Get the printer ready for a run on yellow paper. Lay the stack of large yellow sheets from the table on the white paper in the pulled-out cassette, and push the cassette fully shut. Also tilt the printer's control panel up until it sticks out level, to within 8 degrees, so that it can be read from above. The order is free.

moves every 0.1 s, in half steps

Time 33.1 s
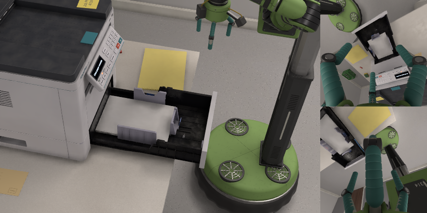C545 R541737659500600500521500598102e573693720 L551728561500600500479500402102e615689540

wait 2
L496504501500502500500
L489512501499506502500
L479524502501512504500
L470536503500516506500
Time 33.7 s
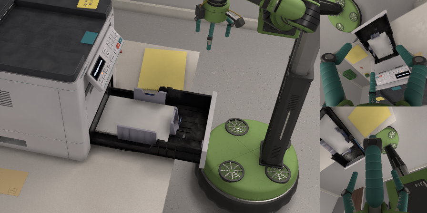C545 R541737659500600500521500598102e573693720 L550729561499600500477500403102e614689539

L461548505500522508500e471538479
L451560508501526511500e464548474
L443570514500532513500e456560472
L435578522501538517500e452568473
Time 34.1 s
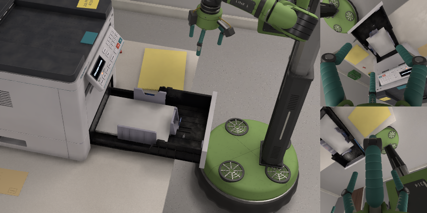C545 R541737659500600500521500598102e573693720 L543738562494600500464498407102e609696536

L430586531502542520500e449578474
L424592542505546525500e449590474
L422596556506550527500e448596478
L422598570507554531500e447608482
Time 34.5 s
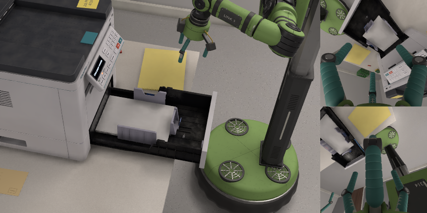C545 R541737659500600500521500598102e574693720 L532752567484599505444495418102e601709532

L422596585510558536500e447616490
L423592600512558543500e449628495
L427596609509562547500e455638505
L438622600497572545500e465640510
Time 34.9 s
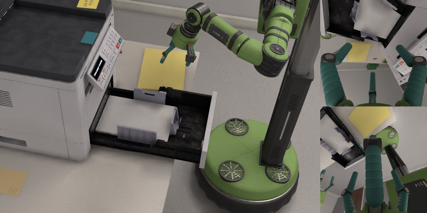C545 R541737659500600500521500598102e574693720 L520767581468593517423485438102e593728531

L453654580478580539500
L465670560464582537500
L475666555457578537500e491618529
L484652560457576539500e498614535
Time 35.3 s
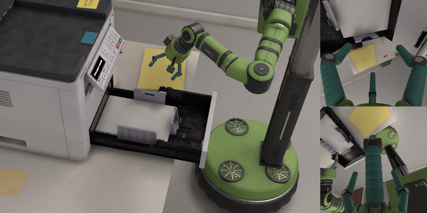C545 R541737659500600500521500598102e573693720 L513791592458588521410462478102e589748534

L494638574456574541500e504616541
L505624587457574543500e511614547
L512608598457574543500e515608553
L520592605459572544500e521602555
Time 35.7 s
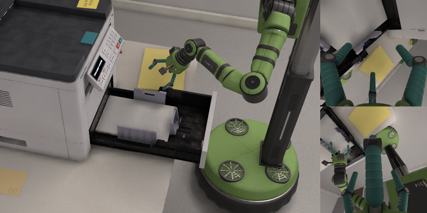C545 R541737659500600500521500598102e574693720 L512811604447582520421443524102e590766541

L525578604459568544500e525594556
L528566599459562544500e527586556
L530552593460556542500e529576555
L531540589460550542500e529568555
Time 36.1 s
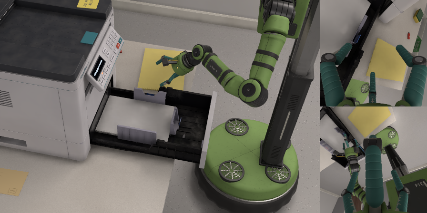C545 R541737659500600500521500598102e573693720 L516823620437574524450438561102e594780550

L532528587463546539500e528560552
L534520586466542538500e528554551
L534510581469538534500e527546548
L533504577473534534500e526540544
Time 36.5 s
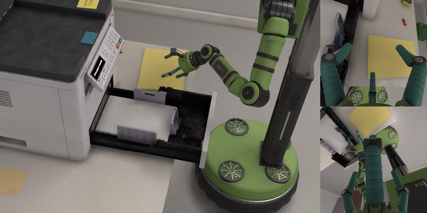C545 R541737659500600500521500598102e573693720 L521827633428564526480445581102e598789558

L531498568476530530500e524534539
L527496561479526527500e521528534
L522492551485520523500e518522529
L519492541488516517500e514516523
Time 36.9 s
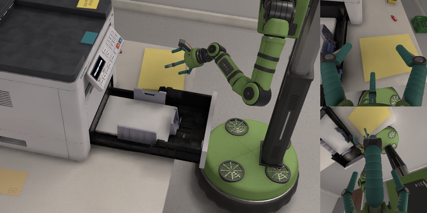C545 R541737659500600500521500598102e573693720 L526826643423556530501454589102e601794564

L514494529492512512500e512512516
L511496518493508508500e507508511
hold
hold
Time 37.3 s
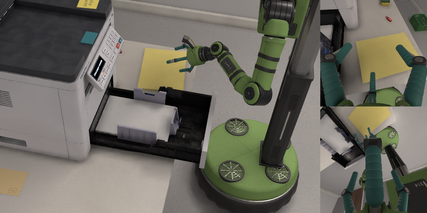C545 R541737659500600500521500598102e573693720 L528825647422553532508457590102e603795566

hold
L500500500500500500489
L500506500
L500514500500500500471
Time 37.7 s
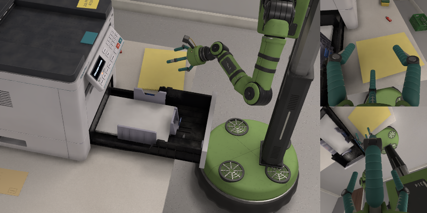C545 R541737659500600500521500598102e573693720 L528825647422553532508458590091e603795566

L500528500
L501540498502500501461
L502550499
L503556497502500501460
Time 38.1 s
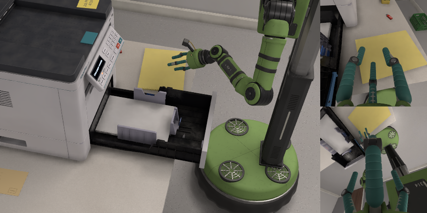C545 R541737659500600500521500598102e573693720 L528831647421553532508457590042e604796566

L503560497
L503562497500500500469
L503564497
L502568499
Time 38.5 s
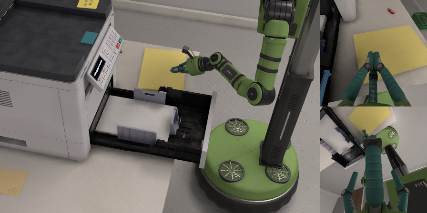C545 R541737659500600500521500598102e573693720 L528840647421552532509457590002e607797568

L502568499
L502566501
L500554500
L500540500
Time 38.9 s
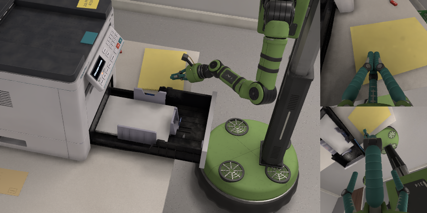C545 R541737659500600500521500598102e573693720 L528850647421552532508457590002e609799572

L500522500
hold
hold
hold
hold
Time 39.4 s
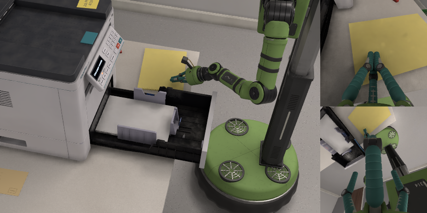C545 R541737659500600500521500598102e573693720 L528853647421553532508457590002e610800573

L500504500
L500510500
L501514498
L501516498499498498500
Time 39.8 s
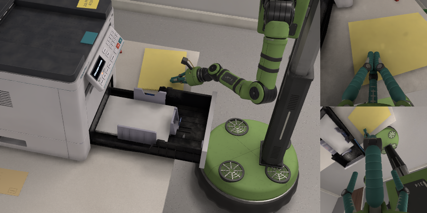C545 R541737659500600500521500598102e573693720 L528854647421553532508457590002e610800574

L501516498
L500516500
L500500500500500500500
hold
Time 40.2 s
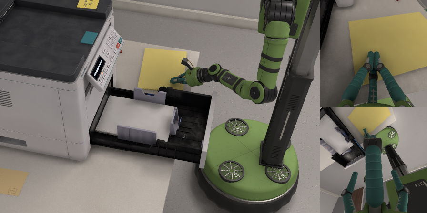C545 R541736659500600500521500598102e573693720 L528855646421552532508457590002e610800574

hold
hold
hold
hold
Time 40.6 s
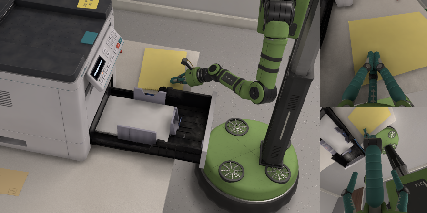C545 R541737659500600500521500598102e573693720 L528855646421553532508457590002e610800574

L503502503
L506506506
L517510514
L529514521
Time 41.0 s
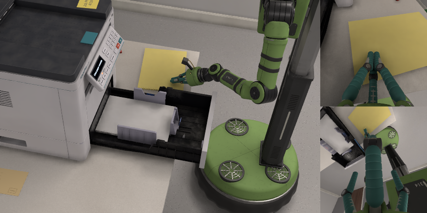C545 R541737659500600500521500598102e573693720 L529855647421552532508457590002e611801575

L541514529
L550512534
L555512538
L557510538
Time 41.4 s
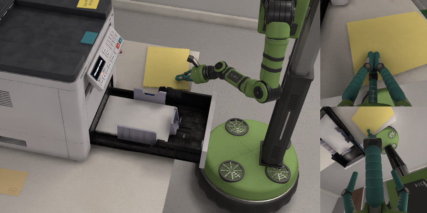C545 R541737659500600500521500598102e573693720 L536855652420551532508457590002e615802578

L557510540
L557510538
L557510540499502496500
L555510538
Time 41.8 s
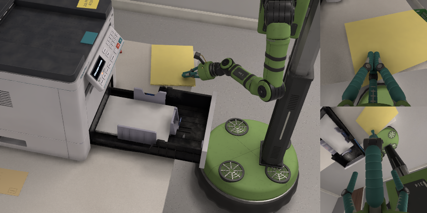C545 R541737659500600500521500598102e573693720 L544855658420552532508457590002e620803581

L555510540
L555510540
L555510540
L555510538
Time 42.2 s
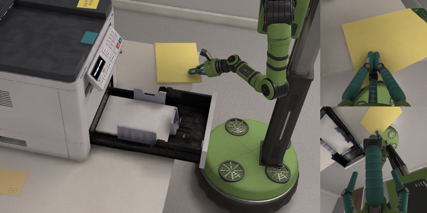C545 R541737659500600500521500598102e573693720 L551855664421552532508457590002e624804585

L550510534
L540510527
L528510517
L518510510
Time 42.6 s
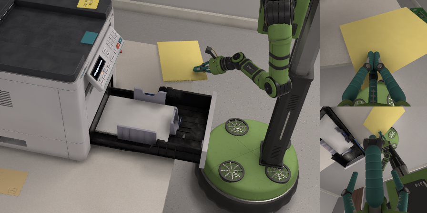C545 R541737659500600500521500598102e573693720 L557855668421552532508457590002e628804589

hold
hold
hold
L504498501499500498500
L511496499499502498500
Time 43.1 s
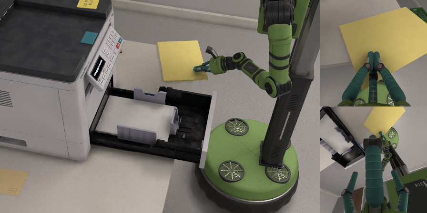C545 R541737659500600500521500598102e573693720 L557855668421552532508458590002e628804589

L524488491501504502500
L536480480507506511510
L551480463512508522505
L564486455516512530504
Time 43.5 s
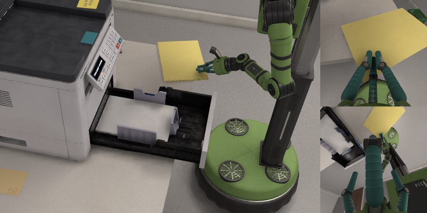C545 R541737659500600500521500598102e573693720 L561853666420548535512456589012e631802584

L574494449517514534500
L578498449518516537509
L573504451519514539500
L563512457521512540522
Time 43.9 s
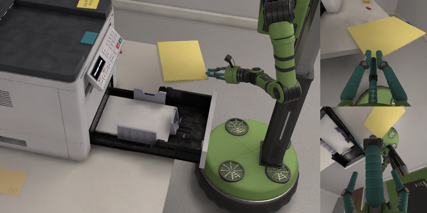C545 R541737659500600500521500598102e573693720 L573852658415529544527452584015e633798574

L542528471522510538500
L523542486521506534519
L507542498517504526500
L499534504511502518500
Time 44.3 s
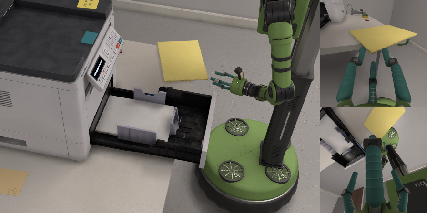C545 R541737659500600500521500598102e573693720 L578857654413507550540450577044e628801579

L499520504
L499510502503500505500
hold
hold
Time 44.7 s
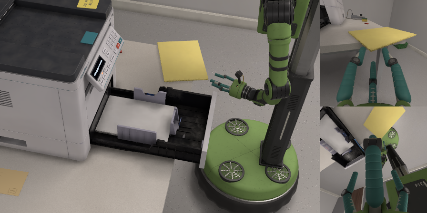C545 R541737659500600500521500598102e573693720 L578859654413502550543449575044e627803583

hold
hold
L493500502500502500500
L484500504500504500500
L468498509499508502500
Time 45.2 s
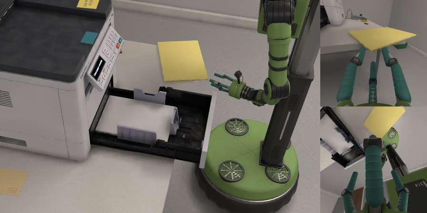C545 R541737659500600500521500598102e573693720 L577859655414502551543449575044e626803583

L455496516499514502500
L446494519501522502500
L445496521499530502497
L450498520501538502500
